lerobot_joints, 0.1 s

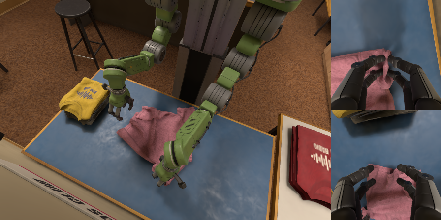R joints 4 -28 70 77 118 149 -60, 450 -225 924, 9 -1 -100, -99 9 -9, 52, tips 19 -34 147, 18 34 146, -18 34 147, -18 -33 146. L joints -12 21 31 51 144 114 -56, 626 75 857, 15 -6 -99, 85 -50 16, 0, tips 18 9 144, 18 -7 144, -18 -10 145, -18 6 143. Torso joints 723. Base. Camera 763 94 1615, -51 -17 -85, -40 91 6
{"right_j1.pos": 4.0, "right_j2.pos": -28.2, "right_j3.pos": 70.3, "right_j4.pos": 76.6, "right_j5.pos": 118.3, "right_j6.pos": 149.5, "right_j7.pos": -60.1, "right_grip.pos": 41, "right_thumb_x.pos": 18.6, "right_thumb_y.pos": -34.1, "right_thumb_z.pos": 146.6, "right_index_x.pos": 18.4, "right_index_y.pos": 33.6, "right_index_z.pos": 146.4, "right_middle_x.pos": -18.4, "right_middle_y.pos": 33.8, "right_middle_z.pos": 146.6, "right_ring_x.pos": -18.4, "right_ring_y.pos": -33.3, "right_ring_z.pos": 146.4, "left_j1.pos": -11.9, "left_j2.pos": 20.6, "left_j3.pos": 30.8, "left_j4.pos": 51.0, "left_j5.pos": 143.7, "left_j6.pos": 114.4, "left_j7.pos": -55.8, "left_grip.pos": 0, "left_thumb_x.pos": 18.0, "left_thumb_y.pos": 8.8, "left_thumb_z.pos": 144.1, "left_index_x.pos": 18.4, "left_index_y.pos": -7.4, "left_index_z.pos": 143.6, "left_middle_x.pos": -18.4, "left_middle_y.pos": -9.7, "left_middle_z.pos": 144.7, "left_ring_x.pos": -18.4, "left_ring_y.pos": 6.4, "left_ring_z.pos": 143.5, "t1.pos": 723.0, "forward.pos": 0.0, "left.pos": 0.0, "turn_left.pos": 0.0}

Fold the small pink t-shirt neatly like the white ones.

{"right_j1.pos": 0.9, "right_j2.pos": -20.9, "right_j3.pos": 67.1, "right_j4.pos": 70.5, "right_j5.pos": 118.7, "right_j6.pos": 148.2, "right_j7.pos": -50.1, "right_grip.pos": 44, "right_thumb_x.pos": 18.6, "right_thumb_y.pos": -36.5, "right_thumb_z.pos": 146.6, "right_index_x.pos": 18.4, "right_index_y.pos": 36.1, "right_index_z.pos": 146.4, "right_middle_x.pos": -18.4, "right_middle_y.pos": 36.2, "right_middle_z.pos": 146.6, "right_ring_x.pos": -18.4, "right_ring_y.pos": -36.0, "right_ring_z.pos": 146.4, "left_j1.pos": -11.9, "left_j2.pos": 20.4, "left_j3.pos": 31.5, "left_j4.pos": 50.7, "left_j5.pos": 143.6, "left_j6.pos": 114.5, "left_j7.pos": -55.8, "left_grip.pos": 0, "left_thumb_x.pos": 18.2, "left_thumb_y.pos": -12.1, "left_thumb_z.pos": 132.2, "left_index_x.pos": 18.4, "left_index_y.pos": 22.7, "left_index_z.pos": 124.7, "left_middle_x.pos": -18.4, "left_middle_y.pos": 22.8, "left_middle_z.pos": 124.9, "left_ring_x.pos": -18.4, "left_ring_y.pos": -21.5, "left_ring_z.pos": 125.7, "t1.pos": 721.8, "forward.pos": -0.1, "left.pos": 0.0, "turn_left.pos": 0.0}
